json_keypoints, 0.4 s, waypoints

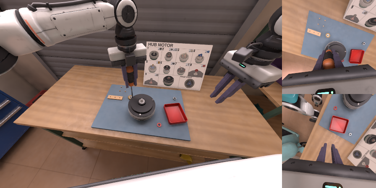R 342 -353 210, 0 1 -100, 100 7 0, 20. L 481 -11 206, 0 0 -100, 19 -98 0, 29. Base. Head -8 49. Camera 147 -11 510, 65 -9 -75, -14 -99 0
{"right": {"points": [341.5, -353.9, 329.8, 321.5, -354.8, 209.8, 361.5, -351.8, 209.8]}, "left": {"points": [480.4, -11.2, 325.5, 485.7, -35.0, 205.6, 476.3, 12.6, 205.5]}, "base": [0.0, 0.0, 0.000], "head": [-0.143, 0.855]}

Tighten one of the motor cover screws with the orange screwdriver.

{"right": {"points": [343.3, -355.6, 329.2, 322.5, -355.6, 209.3, 362.4, -352.3, 209.1]}, "left": {"points": [481.1, -10.5, 323.7, 474.8, -17.4, 203.6, 488.4, -2.8, 203.7]}, "base": [-1.0, -0.1, 0.000]}
